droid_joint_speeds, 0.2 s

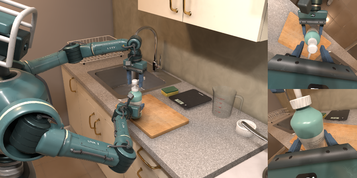R joints 56 13 -80 81 -14 -30 -106, 603 112 99, 77 60 -21, 61 -79 0, 70. L joints 96 12 -83 50 -91 101 -116, 599 108 224, 0 0 -100, -43 90 0, 56. Torso joints 477. Camera -8 -896 781, 46 77 -45, 86 -52 -1

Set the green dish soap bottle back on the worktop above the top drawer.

[0.00, 0.02, 0.00, 0.01, 0.00, 0.02, 0.00, 0.42, 0.24, 0.01, 0.08, 0.00, 0.05, 0.17, 0.02, 0.49, 0.000]
